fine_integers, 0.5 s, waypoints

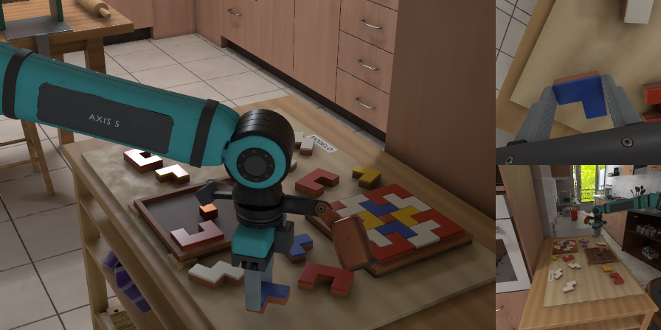R 777 -211 65, 0 1 -100, 43 90 1, 50. Camera 639 -1027 704, 13 87 -47, 99 -15 0
77710,-21054,6528,6888,30645,114,5023

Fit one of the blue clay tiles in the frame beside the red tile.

74134,-1781,7780,15380,27391,-8,4420
